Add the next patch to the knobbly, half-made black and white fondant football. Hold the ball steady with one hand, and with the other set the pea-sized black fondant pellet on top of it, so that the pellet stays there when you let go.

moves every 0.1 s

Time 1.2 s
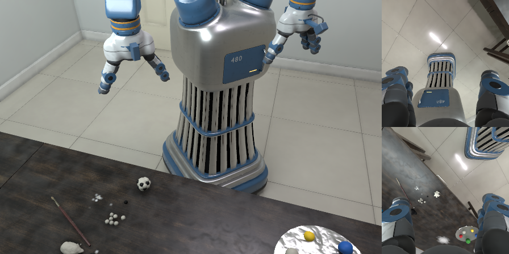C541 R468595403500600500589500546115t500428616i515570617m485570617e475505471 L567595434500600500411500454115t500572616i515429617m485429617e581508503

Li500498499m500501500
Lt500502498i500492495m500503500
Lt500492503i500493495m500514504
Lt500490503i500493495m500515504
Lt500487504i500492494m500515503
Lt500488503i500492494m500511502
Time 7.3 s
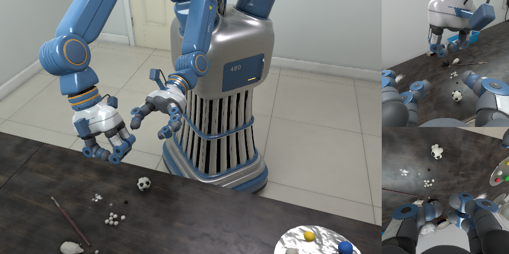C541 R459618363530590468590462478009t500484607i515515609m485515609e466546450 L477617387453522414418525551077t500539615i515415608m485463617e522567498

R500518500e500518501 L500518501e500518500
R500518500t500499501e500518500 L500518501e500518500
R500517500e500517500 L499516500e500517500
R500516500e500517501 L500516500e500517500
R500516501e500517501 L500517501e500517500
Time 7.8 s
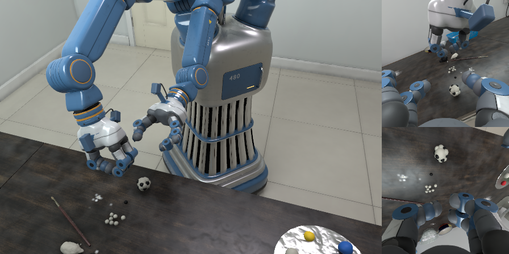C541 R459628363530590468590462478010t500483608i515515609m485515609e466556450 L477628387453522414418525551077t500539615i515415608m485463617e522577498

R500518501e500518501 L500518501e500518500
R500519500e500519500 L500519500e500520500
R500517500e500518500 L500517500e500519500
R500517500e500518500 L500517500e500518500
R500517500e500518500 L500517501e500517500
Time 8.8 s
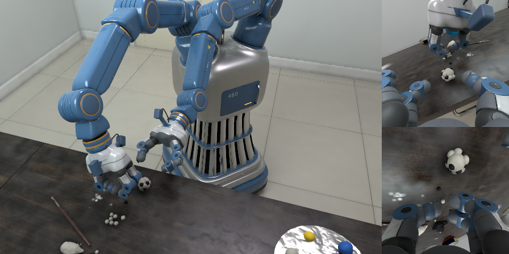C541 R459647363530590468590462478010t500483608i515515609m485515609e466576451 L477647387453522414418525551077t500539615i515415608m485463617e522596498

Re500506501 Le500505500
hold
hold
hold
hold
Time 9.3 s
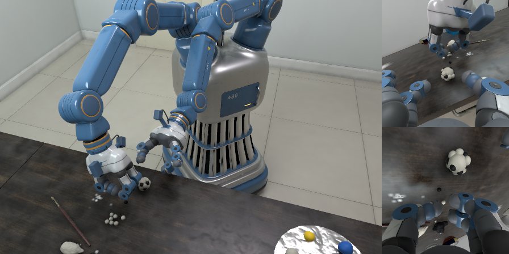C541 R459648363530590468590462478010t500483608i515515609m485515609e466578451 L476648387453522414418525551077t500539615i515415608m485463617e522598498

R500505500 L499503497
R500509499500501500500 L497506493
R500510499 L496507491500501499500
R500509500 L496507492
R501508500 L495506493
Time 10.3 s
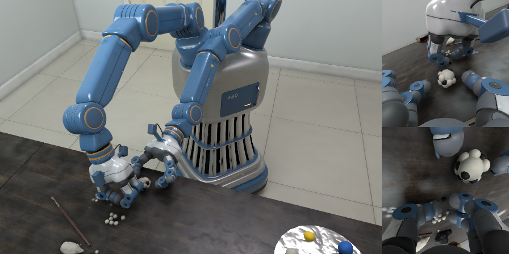C541 R459656362530590468590462477010t500483608i515515609m485515609e466582449 L473654379453523415419526552077t500539615i515415608m485463617e529615492

R500503500 L497502496
R500502500 L498502497
hold
hold
hold
hold
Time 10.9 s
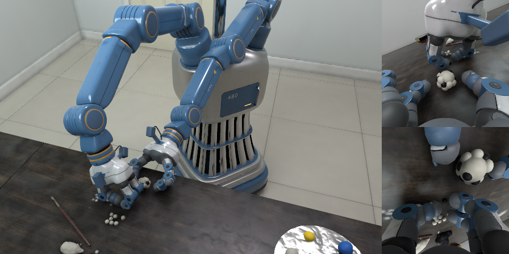C541 R459657362530590468590462477009t500483608i515515609m485515609e466582449 L472654378453523415419526552077t500539615i515415608m485463617e533623491

R500501500
R500501499500499500500
hold
hold
hold
Rt500499501 Lt500489501m500508501
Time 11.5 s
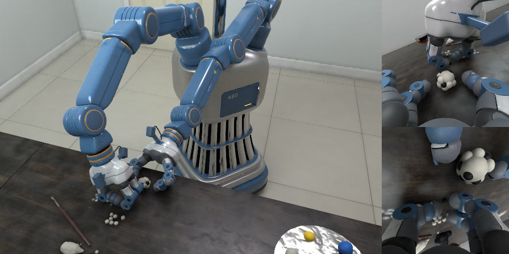C541 R459657362530590468590462478009t500484607i515515609m485515609e466583449 L472654378453523415419526552077t500539616i515415608m485463617e533623491

hold
Lt500489501m500508501
Lt500493500m500509500
Lm500507499
Rt500498501
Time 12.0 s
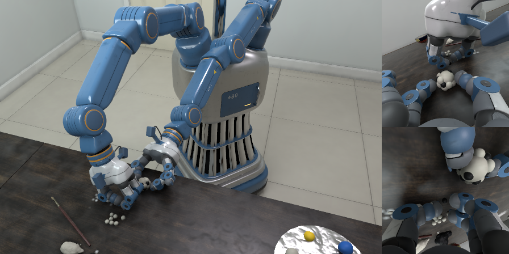C541 R459657362530590468590462478009t500484608i515515609m485515609e466583449 L472654378453523415419526552059t500526616i515415608m485474618e533623491

hold
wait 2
Rt500504501i500494503m500494503
R500501501
Rt500505500i500493501m500493501
Rt500505500i500493498m500493498
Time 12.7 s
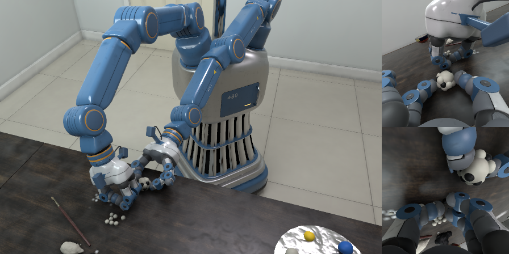C541 R459657362530590468590462478000t500488608i515510612m485510612e466583449 L472654378453523415419526552059t500526616i515415608m485475617e533623491

Rt500502500i500499499m500499499
Rt500501499i500499499m500499499
Ri500499500m500499500
hold
hold
Lt500498500m500504500
hold
Rt500501500
hold
hold
Ri500499499
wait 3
Lt500497499
hold
hold
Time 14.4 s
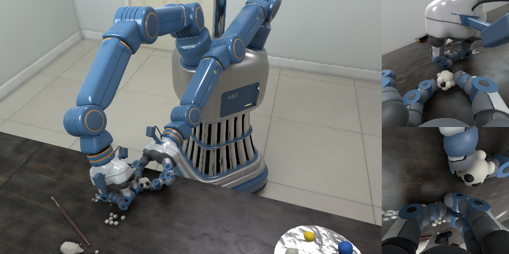C541 R459657362530590468590462478000t500490607i515507611m485507611e466583449 L472654378453523415419526552056t500524616i515415608m485477619e533623491

hold
hold
hold
hold
hold
hold
Lm500506499
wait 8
R500493500
R500487500500498500500
R500482501500494500500
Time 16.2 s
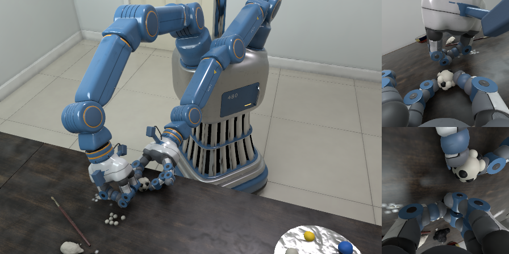C541 R459654362531590469590462480000t500490607i515507611m485507611e466582449 L472654378453523415419526552055t500524616i515415608m484478619e533623491

R501480502500490501500
R504480506500487501500
R509482510501485501500
R512488513501486501500
R513494514501487501500
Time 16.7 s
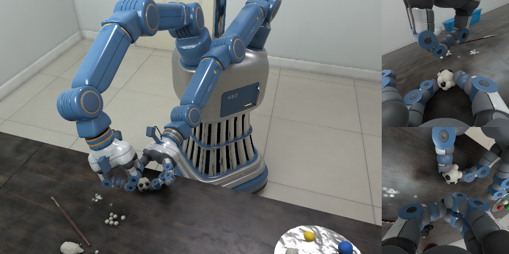C541 R463645367536591478593464503000t500490607i515507611m485507611e466579451 L472654378453523415419526552055t500524616i515415608m484478619e533623491

R513498514501488501500
R512500512501490500500
R511500512500493500500
R509500511
R505500507500499500500
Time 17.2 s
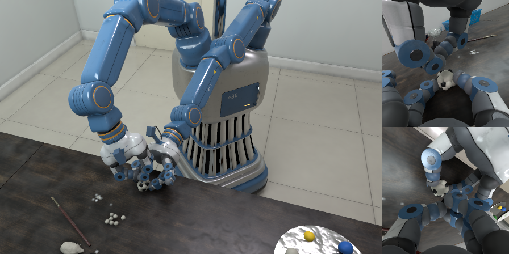C541 R469645373538591483592465515000t500490607i515507611m485507611e467572453 L472654378453523415419526552055t500524616i515415608m484478619e533623491

R501500502
hold
hold
R501503500
R501507500
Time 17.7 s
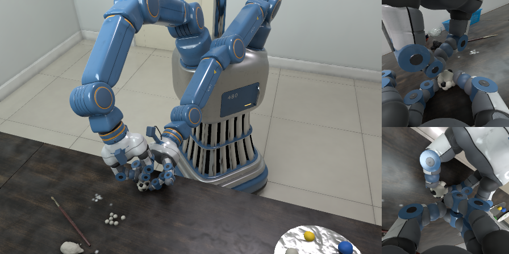C541 R470646373538591484592465515000t500490607i515507611m485507611e467572453 L472654378453523415419526552055t500524616i515415608m484478619e533623491

R501508500
R500506500
R500504500
R500503500
R500503501
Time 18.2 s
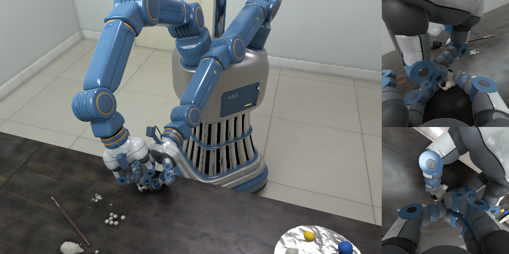C541 R470649373538591484592465515000t500490607i515507611m485507611e467573453 L472654378453523415419526552055t500524616i515415608m484478619e533623491

R500503501
R500502500
hold
R500501500
hold
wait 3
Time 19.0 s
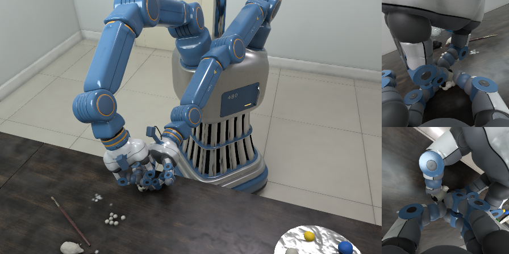C541 R470650373538591484592465515000t500490607i515507611m485507611e466574453 L472654378453523415419526552055t500524616i515415608m484478619e533623491

R500500501501499500500m500500499
Rt500498501i500503500m500503499
Rt500496501i500505499m500506499
Rt500495501i500506500
Rt500495501i500505499m500505499
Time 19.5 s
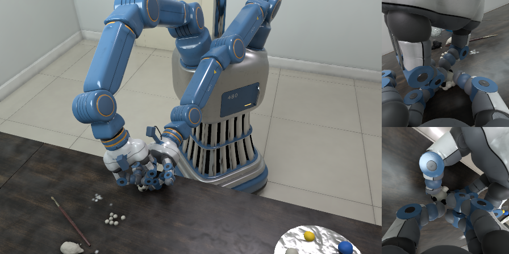C541 R470650373538591485592464516001t500487607i515511610m485511610e467574452 L472654378453523415419526552055t500524616i515415608m484478619e533623491

R499499500t500496501
Rt500496501
R500499500m500501500
R500498500
R500497500
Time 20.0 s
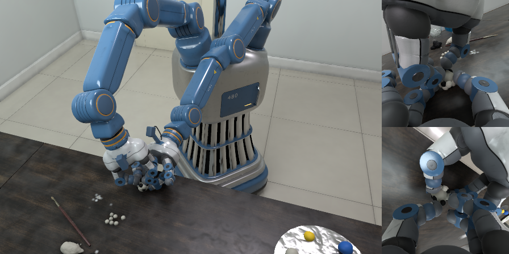C541 R470649373538591485592465516007t500484608i515513609m485513609e467574452 L472654378453523415419526552055t500524616i515415608m484478619e533623491

R500497500t500501500
R500496500
R500494501
R500493501t500501500
R500493500
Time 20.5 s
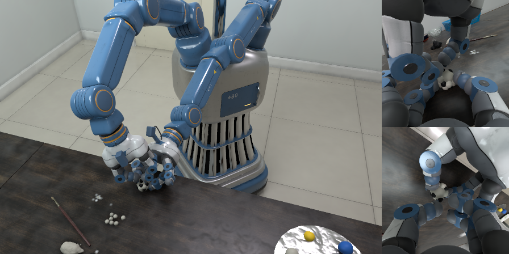C541 R470647373538591485592464516006t500485608i515513609m485513609e467573453 L472654378453523415419526552055t500524616i515415608m484479619e533623491

R500493500
hold
R500498500
hold
hold
Lt500507499m500493499
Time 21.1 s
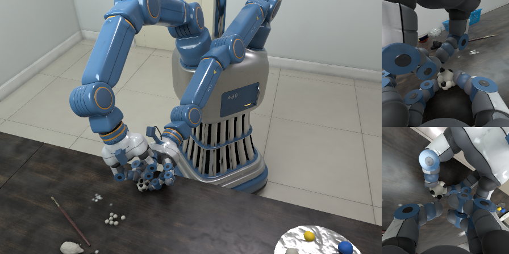C541 R470645373538591485592464515006t500485608i515513609m485513609e467572453 L472654378453523415419526552055t500524616i515415608m484479619e533623491

Lt500510499
Lt500511499
Lt500511500m500492499
Lm500492500
hold
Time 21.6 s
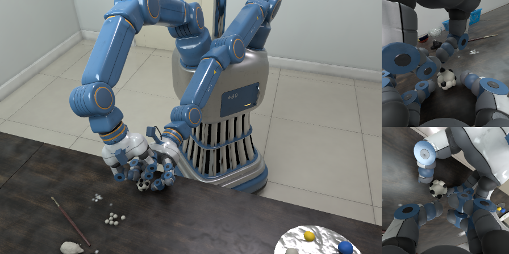C541 R470645373538591485592464516006t500485608i515513609m485513609e467572453 L472654378453523415419526552072t500537616i515415608m484470617e533623491

Lt500502500
hold
hold
R496492502t500497500i500503500m500503500 L501499503
R492484504t500492500i500508500m500509500 L504497507
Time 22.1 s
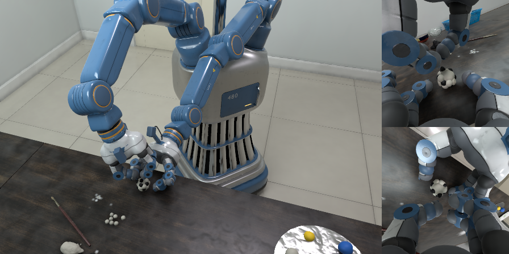C541 R469643373538591485592464516008t500484608i515514609m485514609e467572454 L472654379453523415419525552076t500539616i515415608m484466618e531620491

R487480506t500487500i500514500m500514500 L507492513
R484481507t500483500i500516500m500516500 L509490517
R481482507t500486501i500513501m500513501 L510487520e482459516
R480484508t500489500i500512501m500511501 L511485521
R480486509 L511482519
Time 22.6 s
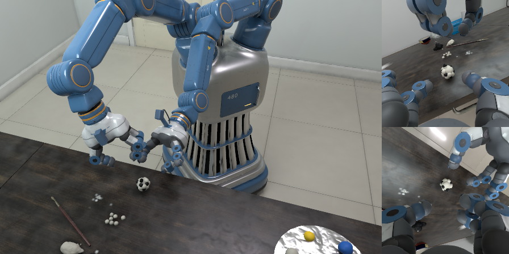C541 R459633377538591485592465516044t500466609i515532610m485532610e463568457 L478647389452522415419525552076t500539616i515415608m484466618e522597498

R481488508i500505500 L510482516
R482490507m500503500 L508483513
R484491506 L506484511
R486492506 L505485510
R488494505 L504488508
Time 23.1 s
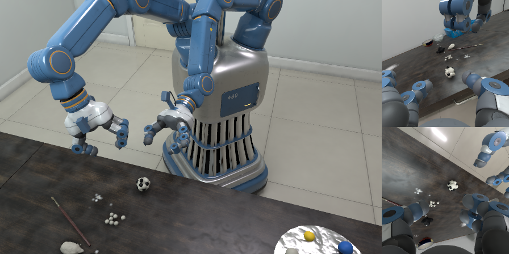C541 R451628381538591485592464516049t500463608i515535610m485535610e460567460 L481639395453523415419526552076t500539616i515415608m484466618e521583504

R493496503 L502493504
R498499501
hold
hold
hold
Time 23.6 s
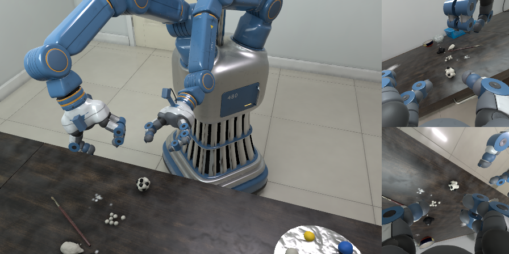C541 R449628382538591485592464516050t500463608i515535610m485535610e459567460 L482637396453523415419526552076t500539616i515415608m484466618e521581505

hold
hold
hold
hold
hold
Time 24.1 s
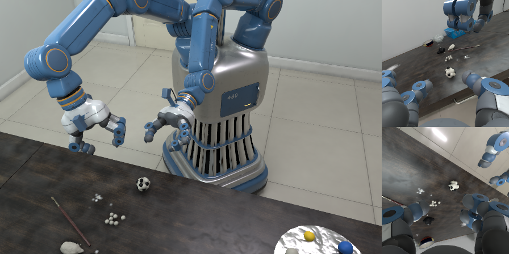C541 R449628382538591485592464516050t500463608i515535610m485535610e459567460 L482637396453523415419526552076t500539616i515415608m484466618e521581504

done
